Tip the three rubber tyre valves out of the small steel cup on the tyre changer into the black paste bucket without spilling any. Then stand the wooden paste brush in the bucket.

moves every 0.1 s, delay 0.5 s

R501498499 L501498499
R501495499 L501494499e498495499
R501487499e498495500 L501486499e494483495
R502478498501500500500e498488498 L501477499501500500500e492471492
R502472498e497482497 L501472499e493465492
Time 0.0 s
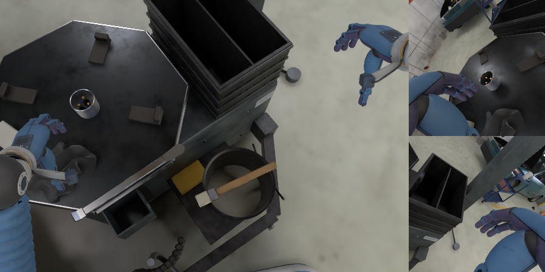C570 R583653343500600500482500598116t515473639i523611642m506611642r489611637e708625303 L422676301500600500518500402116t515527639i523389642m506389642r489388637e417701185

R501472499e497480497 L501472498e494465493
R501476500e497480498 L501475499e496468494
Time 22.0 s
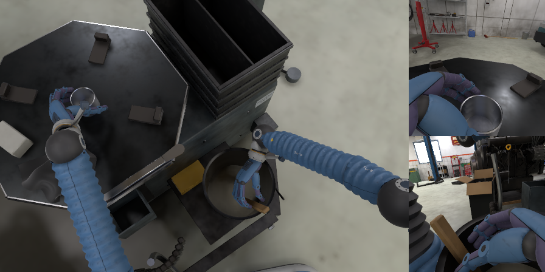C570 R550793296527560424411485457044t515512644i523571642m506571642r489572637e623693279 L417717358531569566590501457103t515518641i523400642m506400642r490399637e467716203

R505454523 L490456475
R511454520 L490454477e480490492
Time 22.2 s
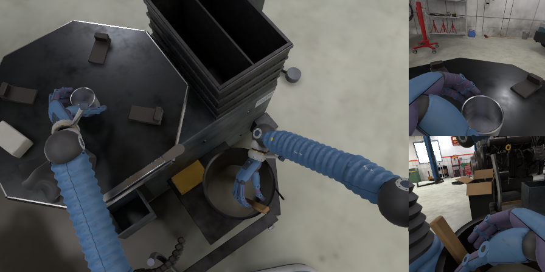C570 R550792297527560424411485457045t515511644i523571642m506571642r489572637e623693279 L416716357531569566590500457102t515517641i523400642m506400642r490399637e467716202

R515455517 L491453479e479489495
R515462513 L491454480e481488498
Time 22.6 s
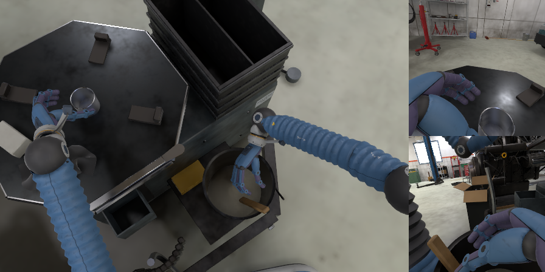C570 R548777307527560425411485457045t515511644i523571642m506571642r489572637e625686285 L412703348531569566590501457102t515517641i523400642m506400642r490399637e462715198

L496472488e489492501
L498481493
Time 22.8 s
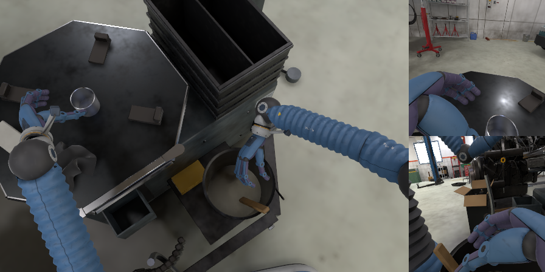C570 R551767311527560425411485457045t515511644i523571642m506571642r489572637e632682290 L410693343531569566590501457102t515517641i523400642m506400642r490399637e458713195

L500491497
R501498499
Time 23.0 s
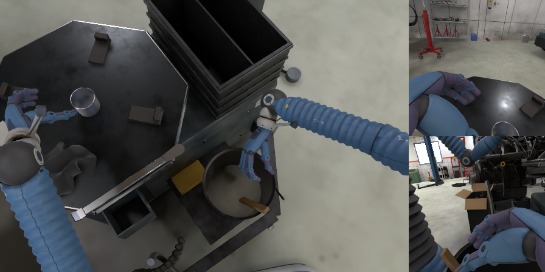C570 R554760314527560425411485457045t515511644i523571642m506571642r489572637e639678293 L408684339531569566590501457102t515517641i523400642m506400642r490399637e454711194

L501498499
hold
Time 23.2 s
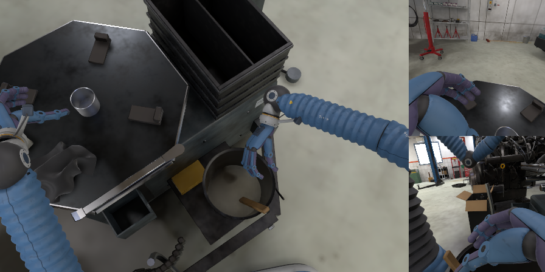C570 R555757315527560425411485457045t515511644i523571642m506571642r489572637e642677294 L406676336531569566590501457102t515517641i523400642m506400642r490399637e450708194

hold
hold
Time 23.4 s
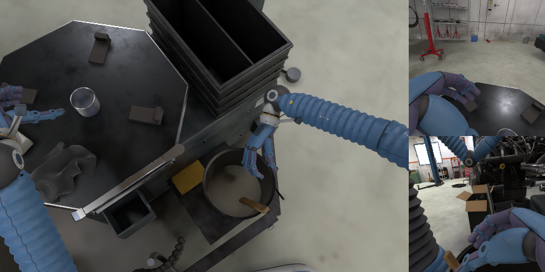C570 R555757315527560424411485457045t515511644i523571642m506571642r489572637e642677294 L406673335531569566590501457102t515517641i523400642m506400642r490399637e449707194

hold
hold
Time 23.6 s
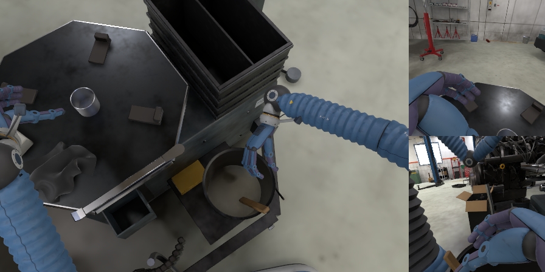C570 R555757315527560424411485457045t515511644i523571642m506571642r489572637e642677294 L406674335531569566590501457102t515517641i523400642m506400642r490399637e449707194

hold
hold
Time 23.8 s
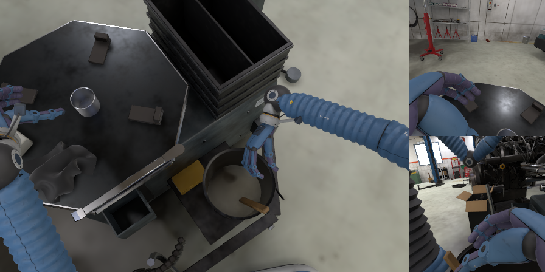C570 R555757315527560424411485457045t515511644i523571642m506571642r489572637e642677294 L406673335531569566590501457102t515517641i523400642m506400642r490399637e449707194

hold
hold
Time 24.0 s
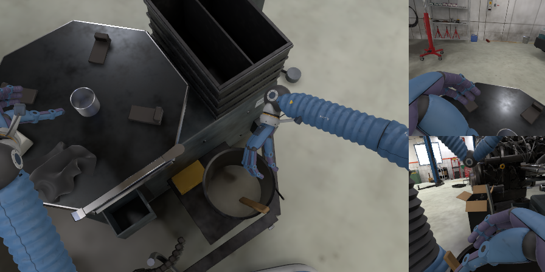C570 R555757315527560424411485457045t515511644i523571642m506571642r489572637e642677294 L405673335531569566590501457102t515517641i523400642m506400642r490399637e449707194

hold
hold
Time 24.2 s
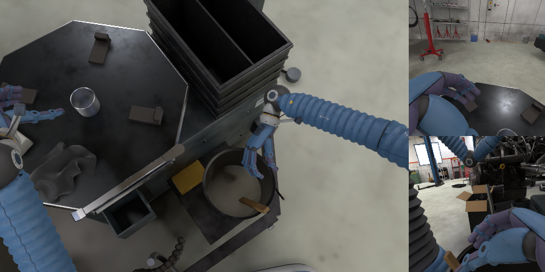C570 R555757315527560424411485457045t515511644i523571642m506571642r489572637e642677294 L405674335531569566590501457102t515517641i523400642m506400642r490399637e449707194

done
